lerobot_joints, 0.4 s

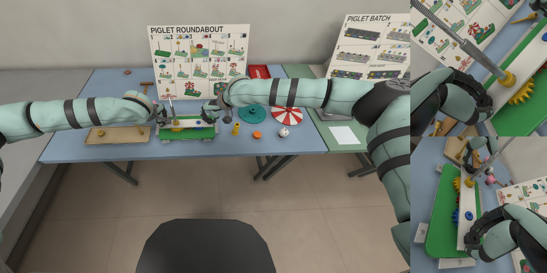R joints 90 44 -86 91 91 -44 24, 549 -10 56, -1 -2 -100, 51 86 -2, 20, tips 12 23 104, 21 55 106, 5 56 106. L joints 75 63 -75 114 65 -80 102, 537 180 55, -1 0 -100, -100 0 1, 20, tips 14 -24 104, 20 -57 105, 5 -57 104. Torso joints 192. Base. Head 1 46. Camera 171 2 517, 54 1 -84, 2 -100 0
{"right_j1.pos": 90.3, "right_j2.pos": 43.7, "right_j3.pos": -86.4, "right_j4.pos": 91.3, "right_j5.pos": 91.3, "right_j6.pos": -44.3, "right_j7.pos": 23.6, "right_grip.pos": 24, "right_thumb_x.pos": 12.2, "right_thumb_y.pos": 23.1, "right_thumb_z.pos": 104.0, "right_index_x.pos": 20.7, "right_index_y.pos": 55.1, "right_index_z.pos": 105.5, "right_middle_x.pos": 5.5, "right_middle_y.pos": 55.7, "right_middle_z.pos": 105.5, "left_j1.pos": 75.4, "left_j2.pos": 63.3, "left_j3.pos": -75.1, "left_j4.pos": 114.3, "left_j5.pos": 65.2, "left_j6.pos": -79.9, "left_j7.pos": 101.9, "left_grip.pos": 25, "left_thumb_x.pos": 14.0, "left_thumb_y.pos": -24.3, "left_thumb_z.pos": 103.6, "left_index_x.pos": 19.9, "left_index_y.pos": -56.7, "left_index_z.pos": 104.8, "left_middle_x.pos": 5.2, "left_middle_y.pos": -56.9, "left_middle_z.pos": 104.5, "t1.pos": 191.9, "forward.pos": 0.0, "left.pos": 0.0, "turn_left.pos": 0.0, "pan.pos": 0.9, "tilt.pos": 46.0}

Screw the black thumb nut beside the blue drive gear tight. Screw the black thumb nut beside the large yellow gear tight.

{"right_j1.pos": 91.1, "right_j2.pos": 38.6, "right_j3.pos": -86.6, "right_j4.pos": 99.1, "right_j5.pos": 67.8, "right_j6.pos": -74.7, "right_j7.pos": 100.5, "right_grip.pos": 6, "right_thumb_x.pos": 13.4, "right_thumb_y.pos": 33.6, "right_thumb_z.pos": 101.4, "right_index_x.pos": 19.5, "right_index_y.pos": 48.7, "right_index_z.pos": 103.7, "right_middle_x.pos": 5.3, "right_middle_y.pos": 48.6, "right_middle_z.pos": 103.3, "left_j1.pos": 76.7, "left_j2.pos": 69.5, "left_j3.pos": -78.0, "left_j4.pos": 105.8, "left_j5.pos": 87.0, "left_j6.pos": -43.9, "left_j7.pos": 25.4, "left_grip.pos": 6, "left_thumb_x.pos": 13.6, "left_thumb_y.pos": -34.5, "left_thumb_z.pos": 100.8, "left_index_x.pos": 18.8, "left_index_y.pos": -50.1, "left_index_z.pos": 103.7, "left_middle_x.pos": 5.3, "left_middle_y.pos": -51.5, "left_middle_z.pos": 103.2, "t1.pos": 192.6, "forward.pos": 0.0, "left.pos": 0.0, "turn_left.pos": 0.0, "pan.pos": 1.0, "tilt.pos": 46.0}
